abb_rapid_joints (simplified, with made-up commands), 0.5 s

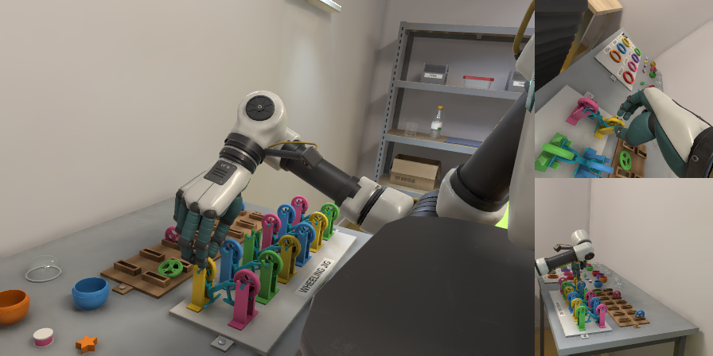R joints 18 20 96 -119 100 98, 418 -139 90, 14 5 -99, -5 100 4, 17, tips 15 31 124, 23 63 125, 6 63 125, -10 41 66, -21 39 59. Torso joints 342. Base. Camera 87 286 359, 48 -84 -26, -85 -51 10
MoveAbsJ [18.1,20.3,95.7,-118.8,100.4,98.0], v10, fine, tool0;
g_MoveTo 16.8;
Set_thumb [14.8,31.0,123.7];
Set_index [23.4,62.8,125.1];
Set_middle [6.2,62.8,124.9];
Set_ring [-9.7,40.8,65.7];
Set_little [-21.1,39.5,58.8];
Set_torso [342.0];
Set_base [0.0,0.0,0.0];

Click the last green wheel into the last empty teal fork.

MoveAbsJ [21.1,21.2,98.5,-116.9,103.8,102.6], v80, fine, tool0;
g_MoveTo 17.2;
Set_thumb [14.8,31.1,123.7];
Set_index [23.5,63.5,125.2];
Set_middle [6.2,62.9,124.8];
Set_ring [-9.7,40.0,65.6];
Set_little [-20.7,39.6,59.0];
Set_base [-0.1,0.1,0.0];
